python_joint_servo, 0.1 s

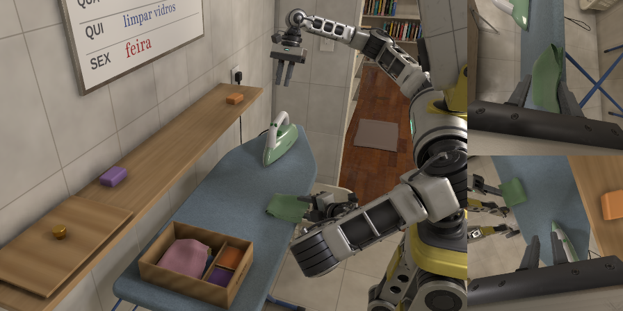R joints 117 55 -99 75 -62 94 -55, 504 -304 1211, 10 34 -94, 98 -21 3, 20. L joints 59 27 -118 121 -30 -67 10, 360 -33 908, 74 -55 -39, -31 23 -92, 48. Torso joints 484. Base. Camera 236 941 1653, 30 -81 -50, -94 -33 -2
right.servo_j([2.037, 0.954, -1.721, 1.307, -1.084, 1.637, -0.955])
right.gripper.move(0.020)
left.servo_j([1.032, 0.471, -2.068, 2.105, -0.516, -1.174, 0.173])
left.gripper.move(0.048)
torso.move(0.484)
base.move(0.000, 0.000, 0.000)

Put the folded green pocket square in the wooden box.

left.servo_j([1.031, 0.473, -2.072, 2.095, -0.524, -1.158, 0.178])
left.gripper.move(0.042)
